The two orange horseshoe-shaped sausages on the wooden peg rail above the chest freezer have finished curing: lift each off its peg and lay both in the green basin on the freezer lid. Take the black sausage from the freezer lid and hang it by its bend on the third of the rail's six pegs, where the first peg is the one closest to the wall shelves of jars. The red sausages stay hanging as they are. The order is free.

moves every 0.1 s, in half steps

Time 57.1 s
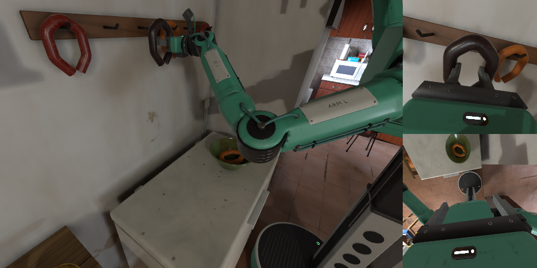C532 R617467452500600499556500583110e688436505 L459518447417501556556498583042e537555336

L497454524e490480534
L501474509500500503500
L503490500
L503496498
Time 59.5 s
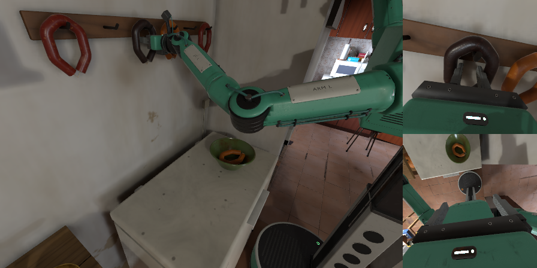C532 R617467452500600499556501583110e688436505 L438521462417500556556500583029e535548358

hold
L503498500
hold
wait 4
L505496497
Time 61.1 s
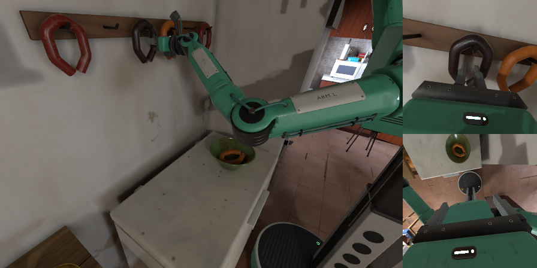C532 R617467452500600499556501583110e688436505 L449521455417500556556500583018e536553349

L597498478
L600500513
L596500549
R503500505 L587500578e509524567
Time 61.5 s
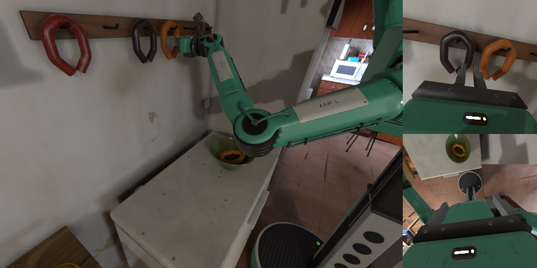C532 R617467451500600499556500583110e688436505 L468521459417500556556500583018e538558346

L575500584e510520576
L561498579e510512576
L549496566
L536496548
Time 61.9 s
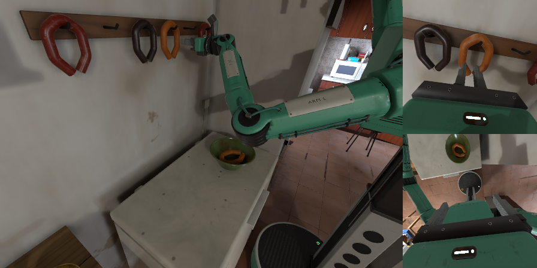C532 R617467452500600499556501583110e688436505 L480521475417500556556500583018e540561361

L525498529
L515498514
hold
hold
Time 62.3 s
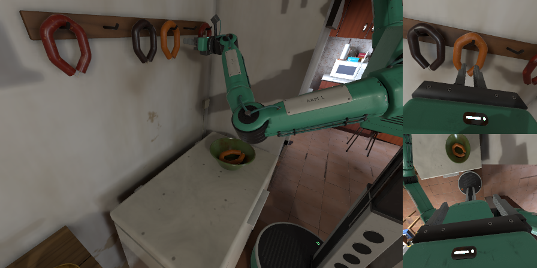C532 R617467452500600499556501583110e688436505 L482521478417500556556500583018e540561365

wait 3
L502498499
hold
hold
L503498498
hold
L500498500
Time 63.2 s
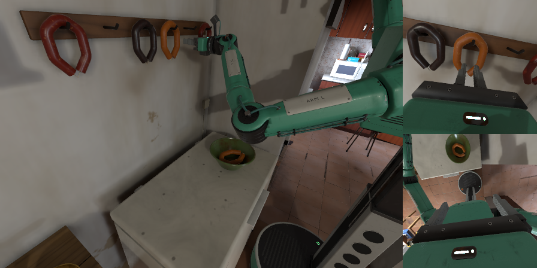C532 R617467452500600499556501583110e688436505 L482521478417500556556500583018e540561365

L489498508499500498500
L476496517498500497500
L461496528497500495500
L449496536495500493500
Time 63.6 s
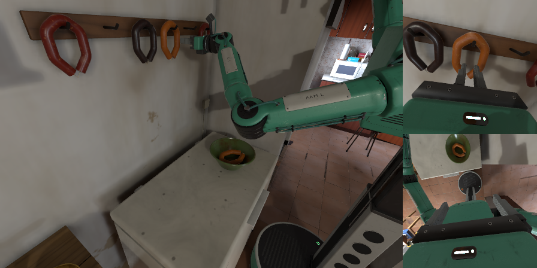C532 R617467452500600499556501583110e688436505 L476521482417503556556500583018e540558368

L445498539
L448498537
L456500531
L465498523
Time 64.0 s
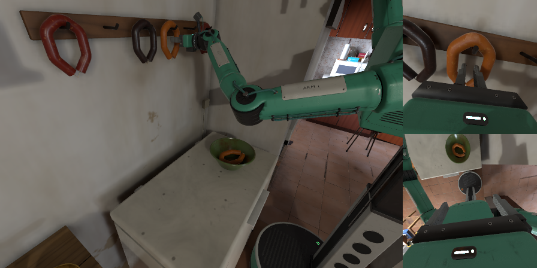C532 R617467452500600499556501583110e688436505 L465522490417505556556500583018e540552377

L474498516
L483498510500500500527
L492498506
hold
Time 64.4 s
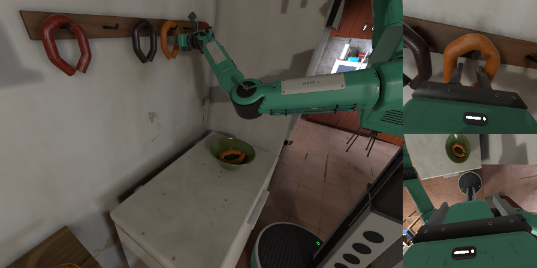C532 R617467452500600499556501583110e688436505 L460522493417505556556500583043e540549381

hold
L502494496
L505480497
L508464494
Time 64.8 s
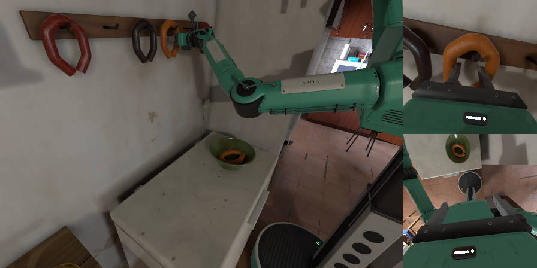C532 R617467452500600499556501583110e688436505 L460520493417506556556500583043e540548381

L531460481
L555468463e495516472
L570482453
L569490451
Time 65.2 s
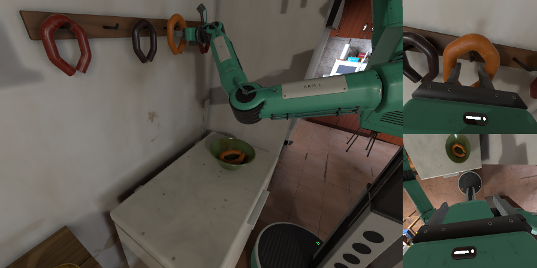C532 R617467452500600499556501583110e688437505 L471515486417506556556500583043e538551375

L555496461
L542498473
L522500487
hold
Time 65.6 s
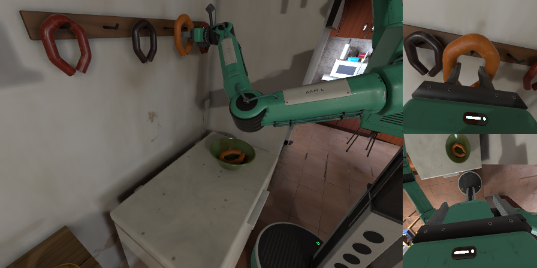C532 R617467452500600499556501583110e688437505 L478515481417506556556500583043e538554369

L504498499
hold
hold
L512512496
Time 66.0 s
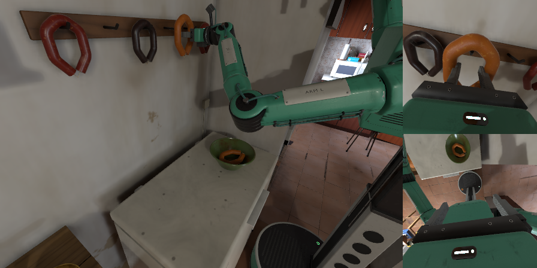C532 R617467452500600499556501583110e688437505 L478515481417505556556500583043e538554369

L523532494499500498500
L537560493495500493500
L547578491491500487500
L559602490484500477500
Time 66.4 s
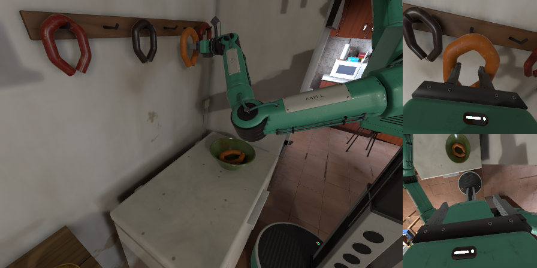C532 R617467452500600499556501583110e688437505 L486529479418514556556500583043e540560366

L565612488480500468500e517536496
L571622489475500461500e518536502
L572624488472500461500e519534506
L574624487472500461500
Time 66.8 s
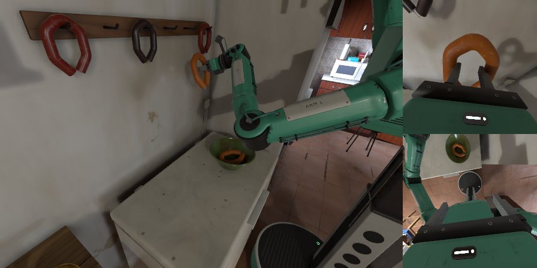C532 R617467452500600499556501583110e688436505 L500555477426545550556500583043e543567365

L573622485474500460500
L573620485474500460500
L574622484471500459500
L574618484471500459500
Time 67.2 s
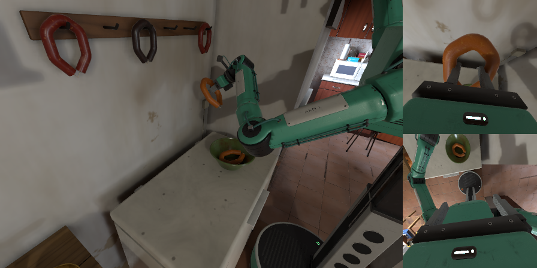C532 R617467452500600499556501583110e688436505 L515581474443573538556500583043e547574366

L573618482474500460500e530538518
L576618483474500460500e534540520
L578618482474500460500e535538522
L579614483472500461500e533534523
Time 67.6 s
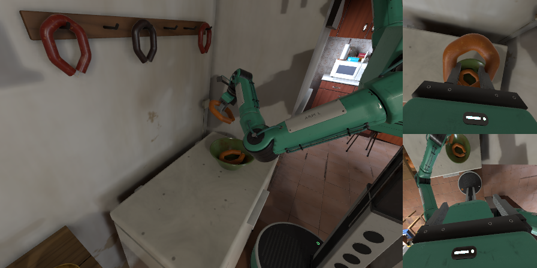C532 R617467452500600499556501583110e688436505 L531607470468592522556500583043e554582369

L578614482472500461500e535534525
L576612483475500461500e536532523
L573610482476500463500e538532522
L567598484482500474500
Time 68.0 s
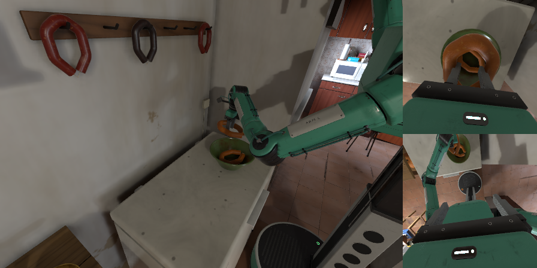C532 R617467452500600499556501583110e688436505 L546631467494600503556500583043e562589373

L555580488488500484500
L540558491496500491500
L527538493
L514518495500500500500
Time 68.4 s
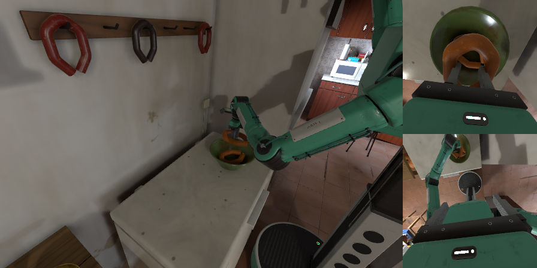C532 R617467452500600499556501583110e688437505 L554643465500600500556500583043e567594373

hold
hold
hold
L500514500
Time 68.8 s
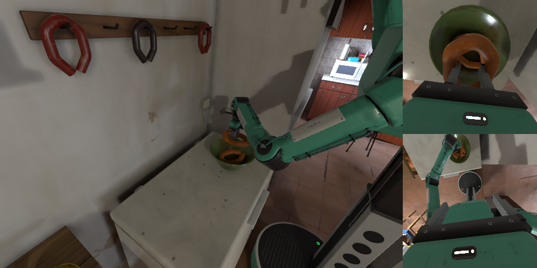C532 R617467452500600499556501583110e688437505 L554643465500600500556500583043e567594373

L498536501
L500556500
L498568501
L498574501
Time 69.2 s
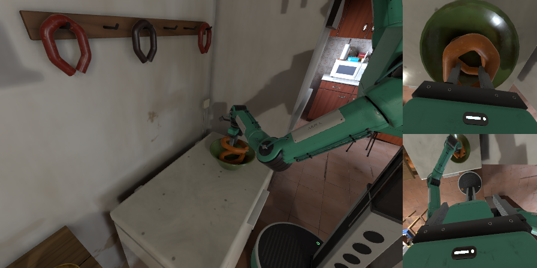C532 R617467452500600499556501583110e688437505 L553657466500600499556500583043e570596374

L500570500
L502560499
L500548497
L500532497
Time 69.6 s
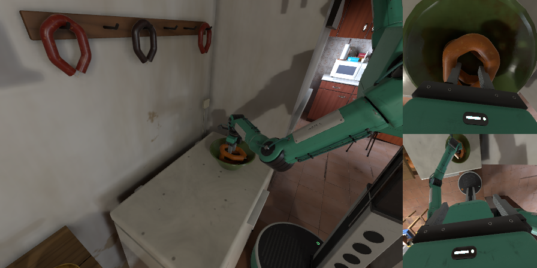C532 R617467452500600499556501583110e688437505 L553669466500600500556500583043e573598376

L502522499
hold
L503504498
hold
L502502496500500500490
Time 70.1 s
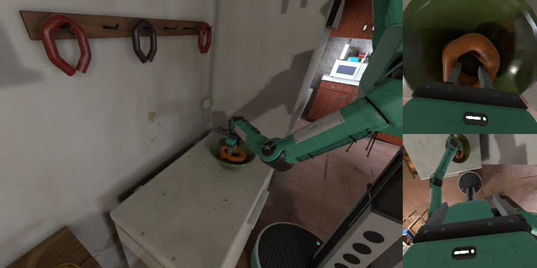C532 R617467452500600499556501583110e688437505 L553671466500600500556500583043e574598377

L500502497498500501490
L500502497498500501490
L502496499500500500491
hold
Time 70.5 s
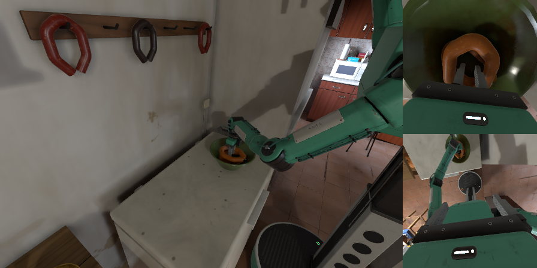C532 R617467452500600499556501583110e688437505 L553671466500600500556500583024e574598377

hold
hold
hold
hold
L502482499
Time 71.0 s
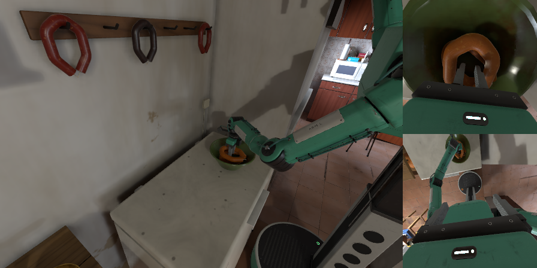C532 R617467452500600499556501583110e688437505 L553671466500600500556500583024e574598377

L502462499
L502438499
L503422498e487490495
L500406497e484488494
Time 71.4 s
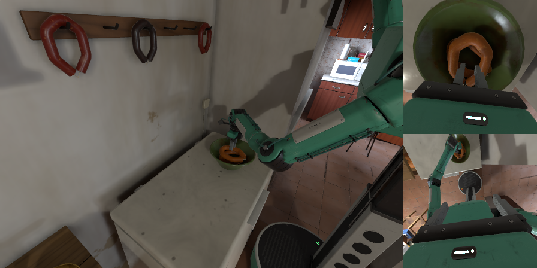C532 R617467452500600499556501583110e688437505 L553657466500600500556500583024e571597375

L502400496500500500540
L503402498500500500540
L502410499500500500540
L500430497498500501540
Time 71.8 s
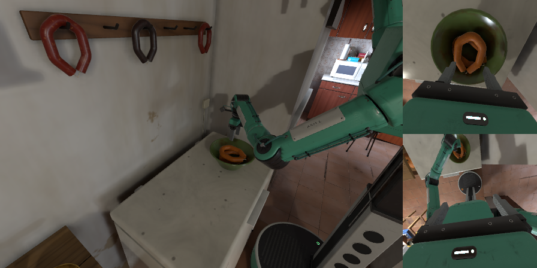C532 R617467452500600499556501583110e688437505 L553638466499600501556500583077e567594374

L502452499497500500540
L502476499499500498523
hold
hold
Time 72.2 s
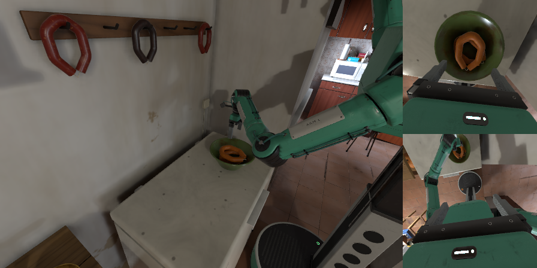C532 R617467452500600499556501583110e688437505 L553634466500600500556500583110e565592375

hold
hold
hold
hold
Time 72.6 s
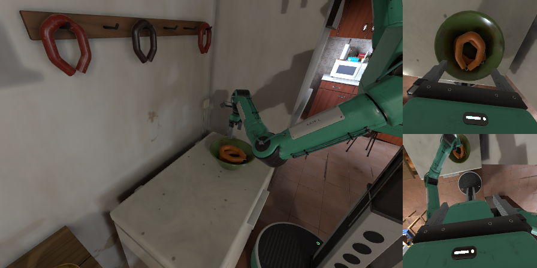C532 R617467452500600499556501583110e688437505 L553634466500600500556500583110e565592375

hold
hold
hold
hold
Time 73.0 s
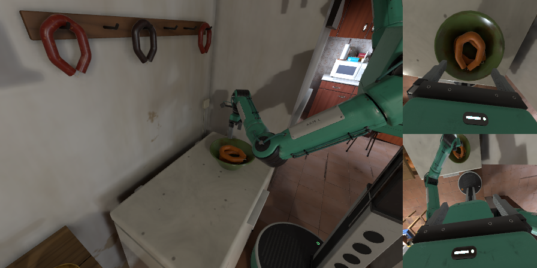C532 R617467452500600499556501583110e688437505 L553634466500600500556500583110e565592375

done
